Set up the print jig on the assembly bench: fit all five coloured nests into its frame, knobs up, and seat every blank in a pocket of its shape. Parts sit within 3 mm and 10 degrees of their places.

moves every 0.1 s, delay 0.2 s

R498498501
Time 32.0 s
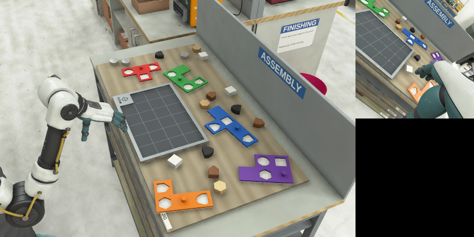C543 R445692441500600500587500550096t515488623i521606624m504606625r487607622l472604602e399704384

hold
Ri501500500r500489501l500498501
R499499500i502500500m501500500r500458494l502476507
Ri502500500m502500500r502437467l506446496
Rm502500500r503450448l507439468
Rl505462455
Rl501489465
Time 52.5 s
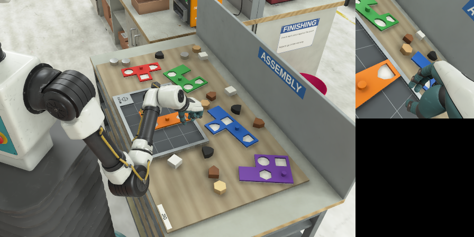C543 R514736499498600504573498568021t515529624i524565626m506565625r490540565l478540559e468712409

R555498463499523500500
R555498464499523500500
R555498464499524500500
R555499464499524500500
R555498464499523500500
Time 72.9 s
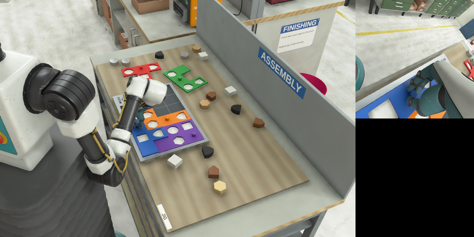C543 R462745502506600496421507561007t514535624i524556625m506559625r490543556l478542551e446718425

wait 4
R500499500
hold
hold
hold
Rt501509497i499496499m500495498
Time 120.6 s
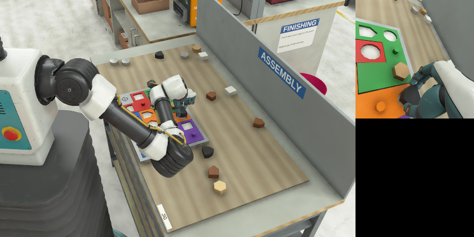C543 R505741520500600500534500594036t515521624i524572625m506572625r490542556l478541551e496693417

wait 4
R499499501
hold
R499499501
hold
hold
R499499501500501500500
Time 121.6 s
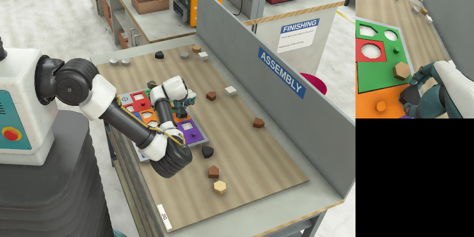C543 R505742521500600500533500594036t515521624i524572625m506572625r490542556l478541551e496693417

R500499501500502500500
R500500500500502500500
R499500500500502500500
hold
R499500500
R499502500
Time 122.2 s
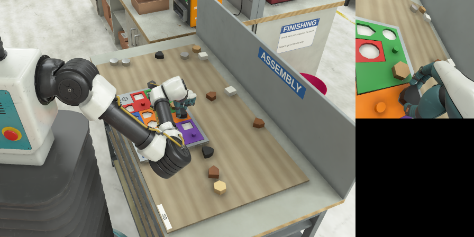C543 R505742521500600500536500593036t515521624i524572625m506572625r490542556l478541551e495694417

R499504500
R499504501
R499502501
R499501501
hold
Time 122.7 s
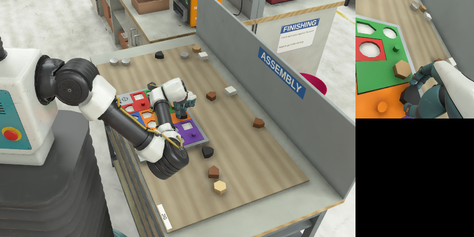C543 R505744521500600500536500593036t515521624i524572625m506572625r490542556l478541551e493696417

hold
hold
Rt500507499i500497500m500497500
Rt500499500i500499500m500499500
Rt500498500i500502500m500502500
Rt500496500i500504500m500504500
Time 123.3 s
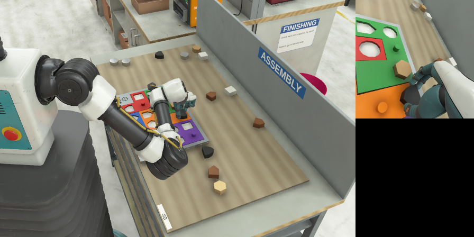C543 R505745521500600500536500593036t515521624i524572625m506572625r490542556l478541551e493696417

hold
hold
Rr500498503l501498503
Rr500498506l500498505
R499497501r500499505l500499504
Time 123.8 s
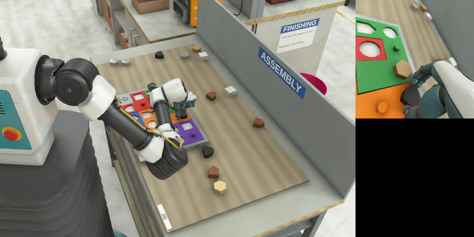C543 R505745521500600500536500593045t515517624i524576626m506576626r490542556l478541551e493696417

R499494501r500500503l500500502
R500488500r500500502l501500502
R503482499500502500500r500500502
R512479498500504500500t500496500i500505500m500505500r500500502
R524482498500508500500r500500502l500500502
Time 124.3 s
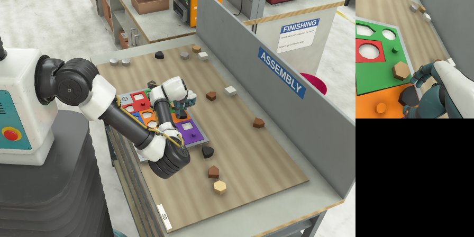C543 R505742521500600500536500593045t515516624i524576626m506576626r490540563l479539556e494695417

R539489496500512500500r500500502
R552495494500517500500r500500502l500500502
R560497492500520500500
R562498492500521500500
R564498492500521499500
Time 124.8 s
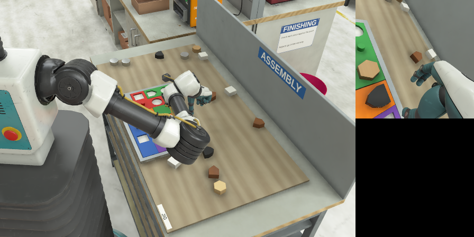C543 R523736518499600500554500584054t515513624i524581626m507581626r490540566l478539559e507678417

R564498492499521499500
R564498492500521499500
R564499492500521499500
R562500492500520499500
R559503492499519499500
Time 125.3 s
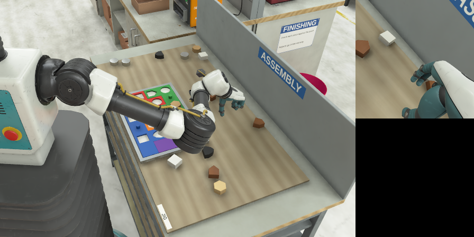C543 R555736514499600500580500560054t515513624i524581626m507581626r490540566l478539559e511673422

R550508493499517499500
R536513495500513499500
R521514497500508499500
R509511499
R501506500
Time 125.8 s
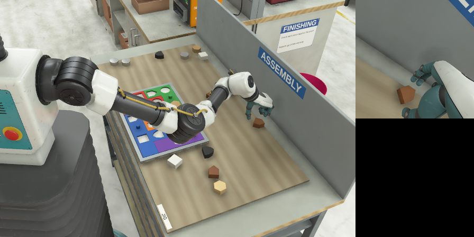C543 R581740511499600501594500535054t515513624i524581626m507581626r490540566l478539559e505682439

hold
hold
hold
hold
hold
R497497499
